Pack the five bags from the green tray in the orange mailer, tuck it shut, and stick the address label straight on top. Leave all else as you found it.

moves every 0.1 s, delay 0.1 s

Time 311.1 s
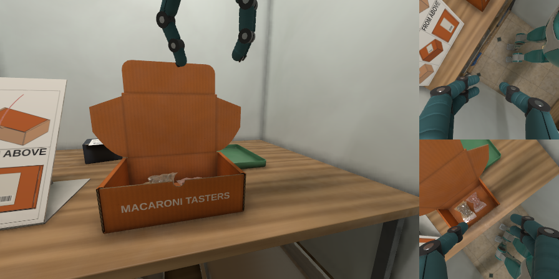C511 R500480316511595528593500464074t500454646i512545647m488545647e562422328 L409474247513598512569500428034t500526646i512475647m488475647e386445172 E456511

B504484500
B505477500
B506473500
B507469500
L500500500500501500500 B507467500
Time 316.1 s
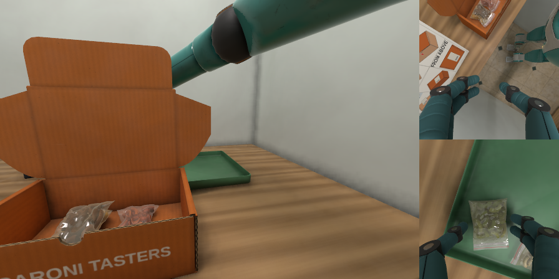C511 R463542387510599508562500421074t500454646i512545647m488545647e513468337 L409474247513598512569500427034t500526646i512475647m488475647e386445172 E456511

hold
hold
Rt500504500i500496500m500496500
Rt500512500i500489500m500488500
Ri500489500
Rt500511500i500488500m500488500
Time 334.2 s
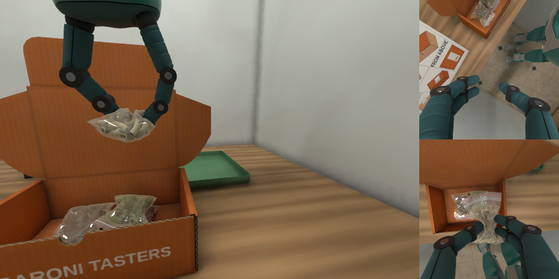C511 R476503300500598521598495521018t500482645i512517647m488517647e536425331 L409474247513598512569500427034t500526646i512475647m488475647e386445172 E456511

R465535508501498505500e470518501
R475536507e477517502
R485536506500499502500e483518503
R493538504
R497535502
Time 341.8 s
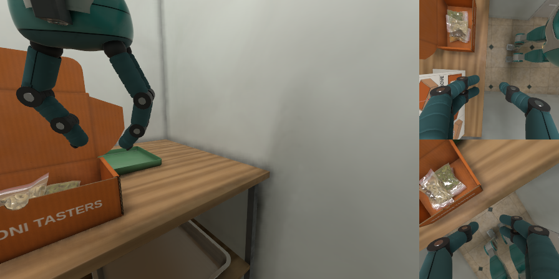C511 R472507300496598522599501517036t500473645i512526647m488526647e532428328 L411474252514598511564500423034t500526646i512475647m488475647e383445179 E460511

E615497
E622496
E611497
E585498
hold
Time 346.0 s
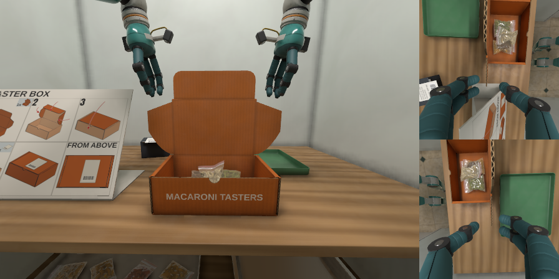C510 R544486363482598502500499600033t500475645i512525646m488524647e581445294 L464487365517598500495501400032t500526646i512476647m488476647e424452299 E501510

R495524501500499500500t500505500i500495500m500495500 L504524502t500495500i500505500m500505500
R495525502t500504500i500495500m500495500 L504526502t500499500i500501500m500501500
R495524502t500503499i500498499m500498499 L504525501501501500500t500495498i500504499m500504499
R495520501t500501500i500499500m500499500 L503521501t500499500i500501500m500501500
R497513500501500500500t500502499i500498499m500498499 L501513501t500495498i500504499m500504499
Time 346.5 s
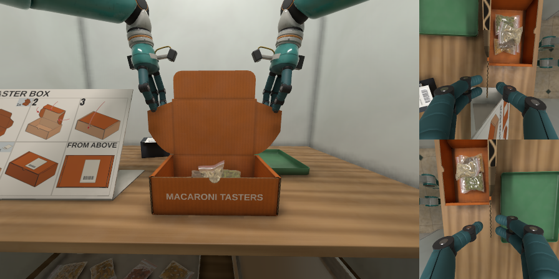C510 R542497364482598501500499600020t500481645i512518646m488518647e582450295 L466499365517598501495502400022t500520645i512481646m488481646e422457300 E501510

Rt500507498i500495499m500495499 L501505500t500491497i500506498m500506498
Rt500511496i500491497m500491497 Lt500501500i500500501m500500501
Rt500499501i500501501m500501501 Lt500500501i500501500m500501500
Rt500500502i500498501m500498501 Lt500505502i500498501m500498501
Rt500499503i500500502m500499502 Lt500498501i500504500m500504500
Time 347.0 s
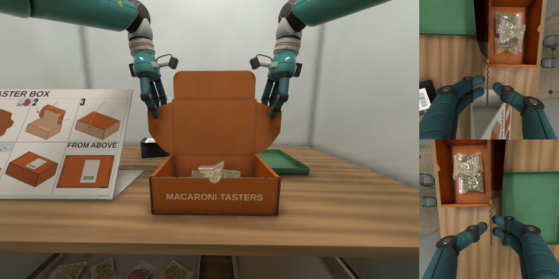C510 R541501364482598502500498600010t500487643i512514645m488513645e583451295 L466502365517598501494502400015t500517644i512484646m488484646e422459300 E501510

Ri500497501 Lt500497501
Rt500504500i500496500m500496500
Rt500505500i500495500m500495500 Lt500496500i500504500m500504500
Rt500505500i500495500m500495500 Lt500495500i500504500m500504500
Rt500505500i500495500m500495500 Lt500495500i500504500m500504500
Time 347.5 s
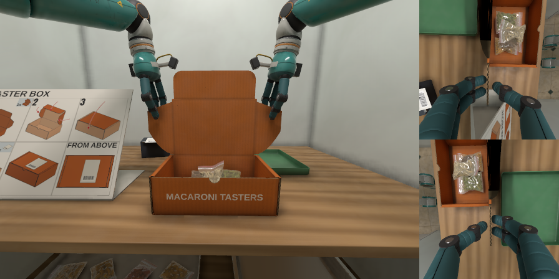C510 R541501364482598502500498600004t500489645i512511647m488510647e583451295 L466502365517598501494502400009t500514646i512488646m488488646e421459300 E501510

Rt500501500i500499500m500499500 Lt500495500i500504500m500504500
Rt500505497i500496498m500496498 Lt500495500i500504500m500504500
Rt500510494i500493496m500493496 Lt500499500i500499500m500504500
Rt500513493i500490495m500490495 Lt500496498i500503499m500502499
Ri500491496 Lt500492495i500506497m500506497
Lt500487493i500510495m500509495
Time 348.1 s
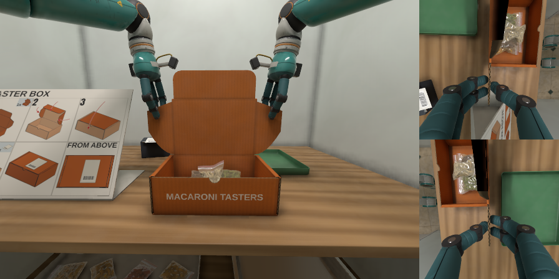C510 R541501364482598502500498600000t500492645i512508646m488507646e583451295 L466502365517598501494502400000t500508645i512491647m488492647e421459300 E501510

hold
R500500499500503500500 L500500499500496500500
R500500497500508500500 L500500497500491500500i500509497
R500500495500513500500 L500500494500487500500
R499499493500517500500 L501500493500483500500
R499499493500518501500 L501500493500482500500
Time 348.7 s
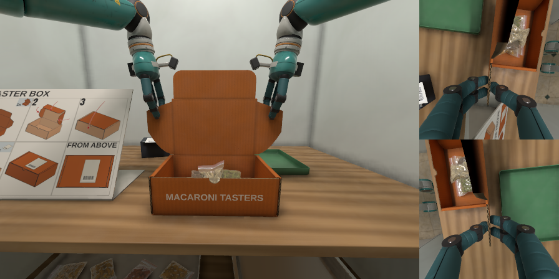C510 R541501362483598505514498599000t500492645i512507646m488508646e587450294 L466503364517598504509502400000t500508645i512493646m488492646e417459298 E501510

R498499494500518501500 L502500493499482499500
R497500494500518500500e506491495 L503500493499482499500
R496499494500519500500 L503500493500482499500t500489495i500507497m500511495
R495499493500519501500t500511495i500494497m500488495 L504500493500482500500
R494499493500518501500 L505500494500481500500
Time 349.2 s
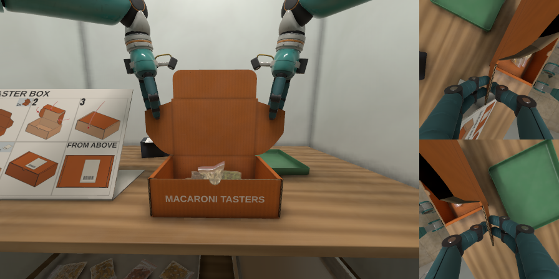C510 R541501359485598510544498590000t500493645i512506646m488510647e590447291 L467503361516598509540502408000t500507645i512494646m488490646e413459297 E501510

R494499494500518501500 L506500494500482499500
R493499495500518501500 L506500494500482499500
R493500495500518501500 L507500495500482500500
R493499495501518501500 L507501495500482500500
R493499496501518500500 L507501495500482499500
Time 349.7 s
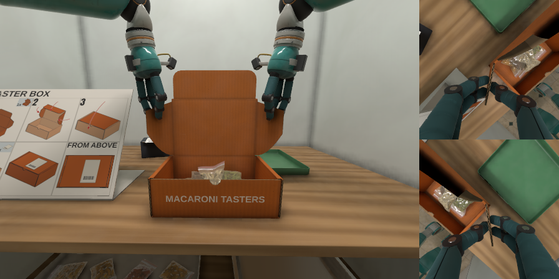C510 R538501356488598515575499567000t500493644i512508646m488509646e592444289 L469503357512598514571502430000t500507645i512493646m488491646e410458296 E501510

R492500497500518500500 L507501496499482499500e502495500
R492500497500518501500 L508501497499482500500
R492499497500518501500 L508501497500482500500
R492500497500518501500e493493500 L508501497500482499500
R492500497500518501500e492490499 L508501498500482499500
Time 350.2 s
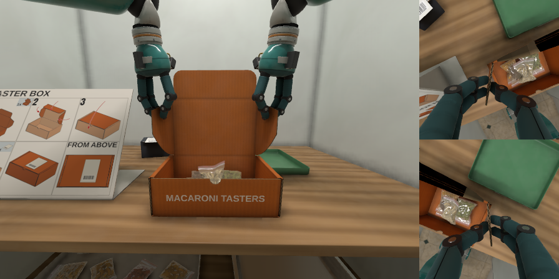C510 R535501354492598518591500541000t500493645i512508646m488509646e591442290 L472502355508598517589501455000t500507645i512493646m488491646e412456296 E501510

R492500497501518501500e493494501 L508502497502482500500
R492501496503518500500i500491496e496495499 L508502495503482500500
R492502494505517501500 L508503494505483499500
R492503492507516501500 L507505492507484498500
R493504490510514501500 L506506490509486498500
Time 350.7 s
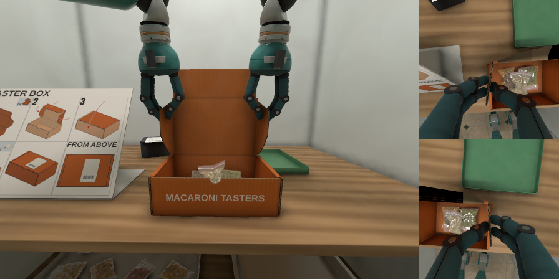C510 R532501352498597523600500508000t500493645i512508646m488508646e588438289 L475502353502597523599501487000t500507645i512493646m488491646e413455296 E501510

R493506488513513502500 L505508488511487498500
R495508487515511502500 L504511487514489498500
R496510486516508502500 L503513486515491498500
R497513485517504502500 L502515485516495499500
R498514485517501500500 L500517485517499500500
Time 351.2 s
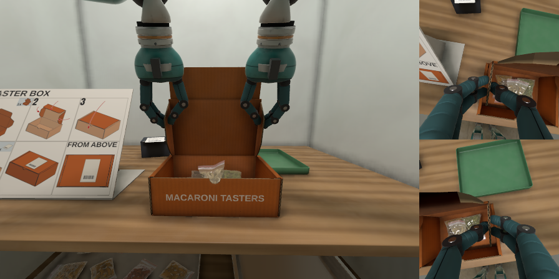C510 R529505346503589546599504485000t500493645i512509646m488508646e591434286 L478506346499589545599496510000t500507645i512493646m488491646e407455294 E501510

R500515486517497499500e502500499 L498517487517503501500
R501515488516494497500e502503501 L497517489516506503500
R502514490514492495500 L496516490515508505500
R503514491513491494500 L496516492513510507500
R503510494511491494500 L496512494511509506500
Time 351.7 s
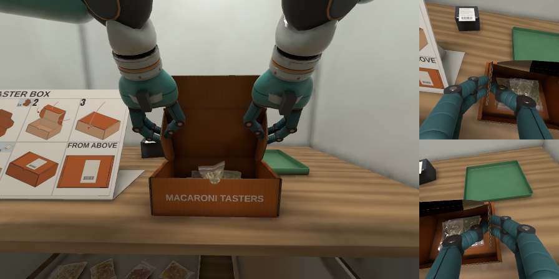C510 R530513338501569572600503495000t500493645i512509646m488508646e594437286 L476514339502570571600498500000t500507645i512493646m488491646e401462292 E501510

R502507496508493495500 L496509496508507505500
R501504498504496496500 L497507498504505504500
Li500509496m500510496
hold
L499502501500500501500
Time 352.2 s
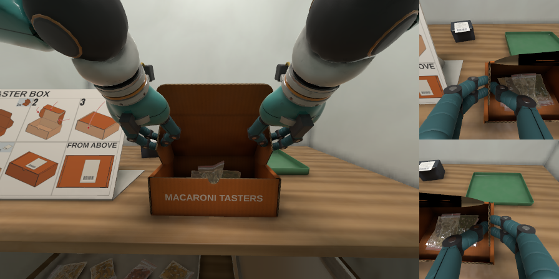C510 R531515337499561579600496504000t500493645i512509646m488508646e594440287 L476517337505562578600504491000t500507645i512492646m488493645e399464291 E501510

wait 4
R501500501
hold
R501501501
hold
hold
Rt500507497i500494498m500494498
Rt500502499i500499499m500499499
Rt500499500i500501500m500501500
Rt500498500i500503500m500503500
Rt500497500i500504500m500504500
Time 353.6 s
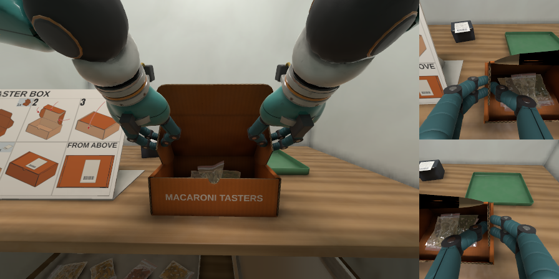C510 R531515337500562579600496504002t500490645i512509646m488509646e594440287 L476517337505562578600504491000t500508645i512492646m488493646e400464291 E501510

Rt500495500i500505500m500505500
Rt500494500
Rm500504501
hold
hold
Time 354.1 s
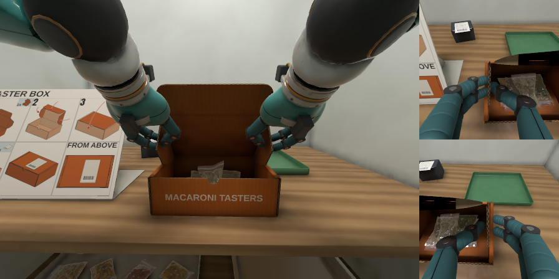C510 R531516337500562579600496504013t500484645i512514646m488514646e594440287 L476517337505562578600504491000t500508645i512492646m488493646e400464291 E501510

R500497497t500496500i500505500m500505500
R500491487
R502485479i500504501
R505484478497501501500
R510485483493501503500e517485481
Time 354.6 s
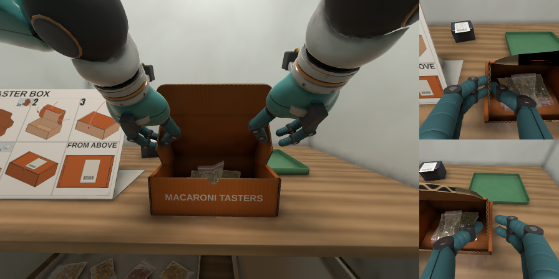C510 R532511330499562578600496504021t500480645i512519646m488519647e595437285 L476517337505562578600504491000t500508645i512492646m488493646e400464291 E501510

R517489492489500504500e528486473
R522493500486500505500t500505500i500494500m500495500
R522493506484500505500
R518491512484499506500i500494500m500495500 L499502501
R511488523485498507500t500505500i500494500m500495500
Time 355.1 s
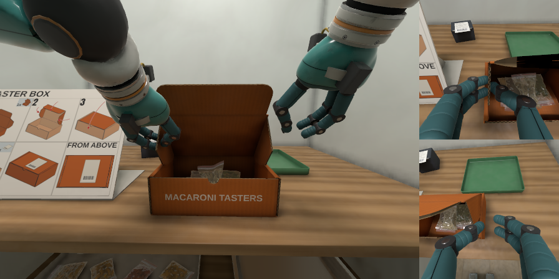C510 R542505329492580559600508503013t500485645i512514647m488515647e611432269 L476517337505562578600504491000t500508645i512492646m488493646e399464291 E501510

R505486533485497507500t500505500i500494500m500495500 Li500510495m500508496
R501484538486497507500t500505500i500494499m500495500
R499485536487497507500t500505500i500494499m500495500
R499488529489497506500t500505500i500495500m500495500e487502514
R499492520493497504500t500505500m500495500
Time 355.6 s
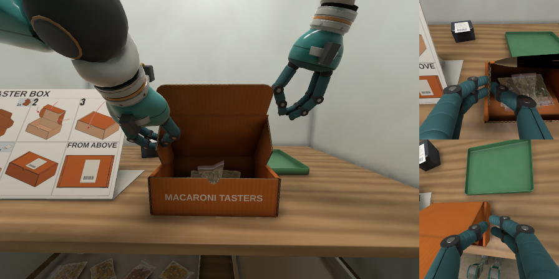C510 R543498346479590539598521505000t500491645i512507646m488509647e609432272 L476517337505562578600504491000t500507645i512492646m488493645e400464291 E501510

R500497510t500502499i500498499m500498499
R500500502499500500500t500507497i500494497m500494497
Rt500511495i500491496m500491496
Rt500511494i500491496m500491496
Rt500504499i500496499m500497500
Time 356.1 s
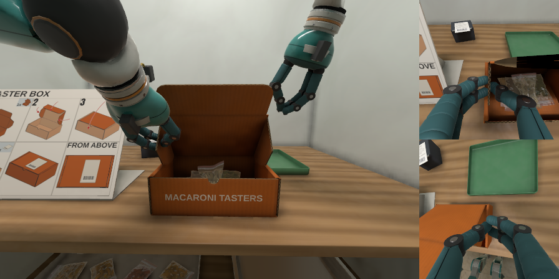C510 R543496349476591534597523505000t500496644i512503646m488503645e606433275 L476517337505562578600504491000t500507645i512492646m488493645e399464291 E501510

Rt500501500i500499500m500500501
R489500501498499503500
R475501502494498506500
R462502503491498509500
R453502503489498511500
R450502503488498512500
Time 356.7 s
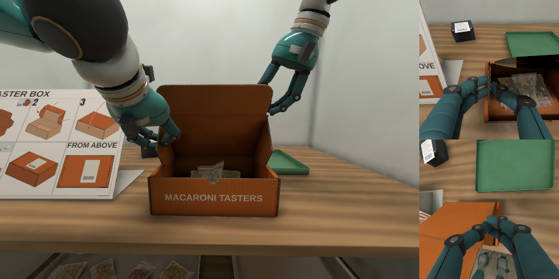C510 R533497350468591527595532505000t500495645i512504646m488504647e602435280 L476517337505562578600504491000t500507645i512492646m488493645e399464291 E501510

R451502503488498513500e473515522
R458504501491498510500e477513517
R466505497495499506500e482508512
R474507494497499503500e487504507
R479507494499500502500 Lt500491496i500509496m500508497
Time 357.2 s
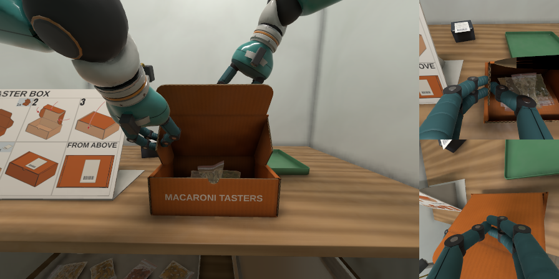C510 R508498349451587509587549501000t500495645i512504646m488504647e588442291 L476517337505562578600504491000t500507645i512492646m488493645e400464291 E501510

R487506495 Lt500496498i500504498m500503499
R495503498 Lt500501500i500499500m500499500
Lt500502500i500498500m500498500
Lt500503500i500497500m500497500
Lt500503500i500496500m500496500
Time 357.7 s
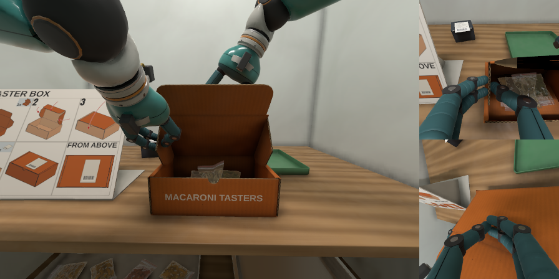C510 R502500348450586508586551501000t500495645i512504646m488504647e585442292 L476517337504563578599504491002t500510645i512491646m488491646e399464291 E501510

Rt500502499 Lt500506500i500495500m500496500
Lm500496500
Rm500499499 Li500498501m500497501
Li500499501
Lt500502501i500497501m500497501
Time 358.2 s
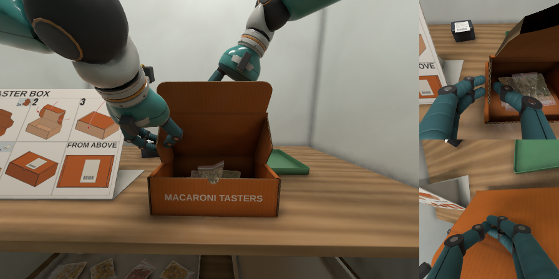C510 R502500348450586508586551501000t500495645i512504646m488504646e585442292 L475517337504563578599505491013t500516645i512485647m488486646e400464291 E501510

L499494491t500504500i500496500m500495500
Ri500498499 L496485480i500496500
Rm500499500 L491482478497501499500
L486484483492501498500e480480483
L480488491487500496500e473479476
